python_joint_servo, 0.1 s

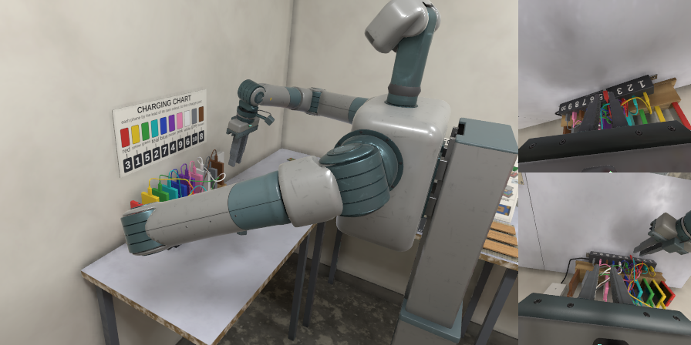R joints 82 39 -76 117 -104 98 -105, 587 -170 250, 22 0 -98, 0 100 0, 26. L joints 66 22 -102 117 -165 78 88, 589 -26 62, 66 -23 -71, 34 94 0, 20. Torso joints 765. Base. Camera -48 805 733, 44 -80 -41, -86 -50 6
right.servo_j([1.435, 0.677, -1.320, 2.042, -1.811, 1.716, -1.827])
right.gripper.move(0.026)
left.servo_j([1.157, 0.376, -1.787, 2.041, -2.876, 1.357, 1.540])
left.gripper.move(0.020)
torso.move(0.765)
base.move(0.000, 0.000, 0.000)

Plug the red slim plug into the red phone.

left.servo_j([1.197, 0.359, -1.849, 2.005, -2.867, 1.310, 1.591])
base.move(0.000, 0.000, 0.001)
